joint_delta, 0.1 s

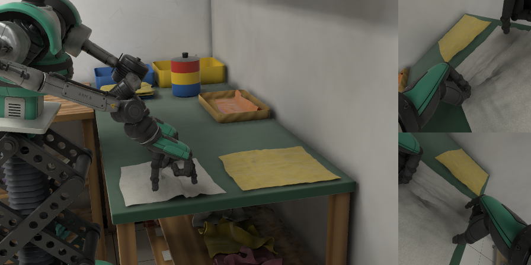R joints 51 101 -71 124 68 -26 23, 406 -360 35, -1 4 -100, 97 25 0, 55, tips 15 -1 125, 15 96 126, 6 44 74, -10 40 66, -21 38 60. L joints 65 -3 -90 95 19 -95 93, 386 -177 14, 1 -5 -100, -100 2 -1, 0, tips 15 -34 123, 21 -44 124, 4 -49 124, -13 -47 122, -28 -49 109. Torso joints 222. Base. Camera 384 -1512 533, 7 95 -31, 100 -9 -4

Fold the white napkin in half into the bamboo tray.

R498499496500491504506487t500510500i500490500m500500500r500500500l500500500 L499501498498500502501500t501494498i500503499m500501500r500500500l500500500 B500500500
